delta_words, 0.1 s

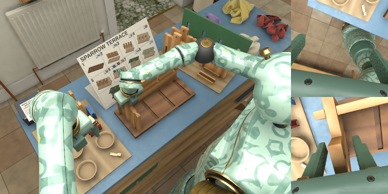R -79 832 520, -13 98 16, 79 0 62, 44. L -185 604 230, 0 100 0, 67 0 74, 110. Base. Camera 1005, 0 83 55, 100 0 0

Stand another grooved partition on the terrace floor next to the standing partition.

R up 15 tipaway 0 L right 0 B500500500
